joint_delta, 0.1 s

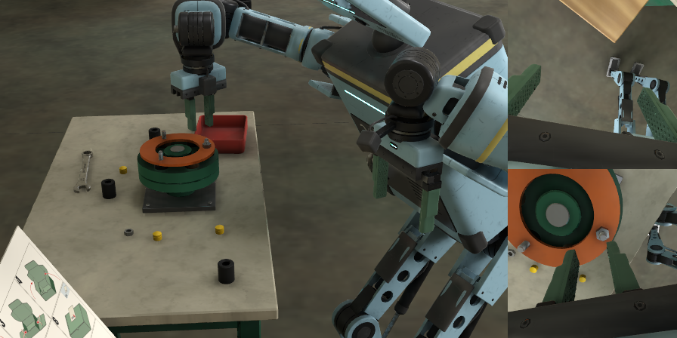R joints 138 48 -90 112 107 -99 144, 453 -216 181, 1 -1 -100, -98 -20 0, 33. L joints 153 78 -90 118 -66 115 -134, 361 393 250, 0 0 -100, 0 -100 0, 110. Torso joints 377. Base. Camera 993 1224 817, -38 -82 -44, -90 43 -2

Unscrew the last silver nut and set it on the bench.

R505519499529507501575500 L500500500499500500500500
